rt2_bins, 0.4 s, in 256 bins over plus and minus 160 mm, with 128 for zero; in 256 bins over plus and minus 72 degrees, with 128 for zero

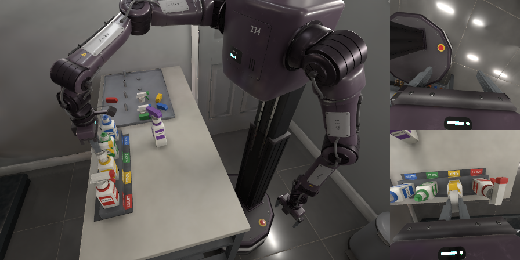R 623 -136 1067, 0 0 -100, 25 97 0, 16. L -59 281 568, -1 0 -100, 0 100 0, 110. Base. Camera 580 470 1625, -36 -63 -69, -86 50 0

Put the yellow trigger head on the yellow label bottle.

0 128 128 120 128 128 128 255 128 128 128 128 128 128 0 128 128 128
